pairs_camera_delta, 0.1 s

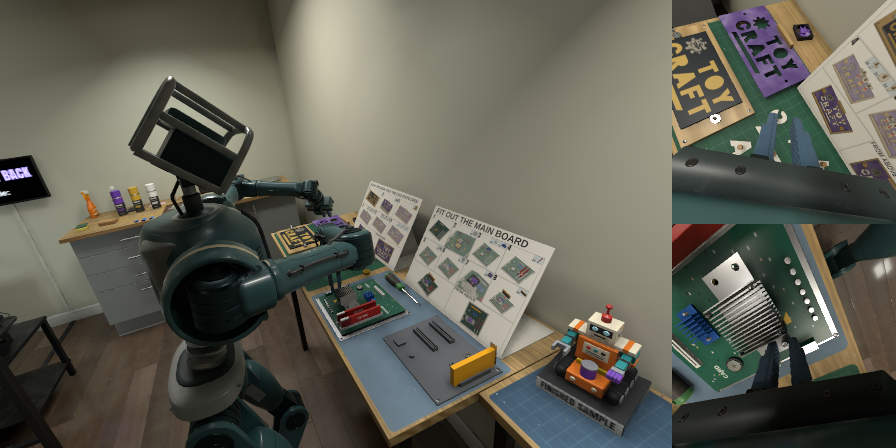R 0 222 1079, 13 92 36, -99 16 -4, 14. L -41 -44 1394, 30 43 85, 94 0 -34, 18. Base. Camera 643, -13 -92 -36

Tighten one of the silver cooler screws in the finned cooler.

R: position x=+1 y=+6 z=+3 rotation rx=-0.3 ry=-2.3 rz=-0.8 | L: position x=+0 y=+0 z=+0 | base forward=+0 left=+0 turn_left=+0.0
